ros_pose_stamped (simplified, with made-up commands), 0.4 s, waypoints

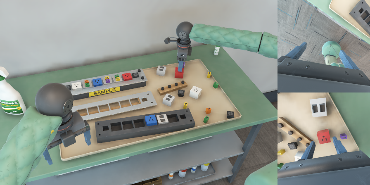R 883 -392 80, -1 1 -100, 75 -66 -1, 59. L 545 344 313, 0 0 -100, 0 -100 0, 110. Camera 52 432 1004, 59 -40 -70, -55 -83 1
right_pose: {position: {x: 0.8834, y: -0.3918, z: 0.0800}, orientation: {x: -0.911, y: -0.412, z: 0.002, w: 0.005}}
right_gripper: {position: 0.0589}
left_pose: {position: {x: 0.5447, y: 0.3444, z: 0.3130}, orientation: {x: -1.000, y: 0.000, z: 0.001, w: 0.001}}
left_gripper: {position: 0.1100}

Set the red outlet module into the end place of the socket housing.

right_pose: {position: {x: 0.8845, y: -0.3903, z: 0.0449}, orientation: {x: -0.911, y: -0.412, z: 0.001, w: -0.001}}
left_pose: {position: {x: 0.5445, y: 0.3446, z: 0.3130}, orientation: {x: -1.000, y: 0.000, z: 0.001, w: 0.001}}
